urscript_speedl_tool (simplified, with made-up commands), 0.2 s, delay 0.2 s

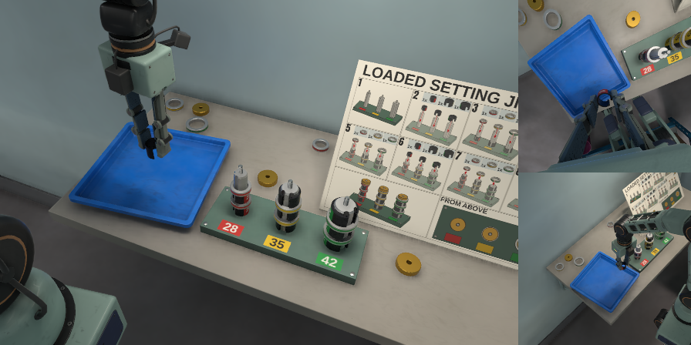R -176 481 571, 0 100 1, 85 0 -52, 31. Base. Camera 653, 2 70 72, 100 -2 0

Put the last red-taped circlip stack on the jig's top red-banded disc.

speedl(in_tool([0.092, 0.111, -0.005, -0.01, 0.00, 1.37]), a=5)
rq_move(255)
set_base([0.000, 0.000, 0.00])
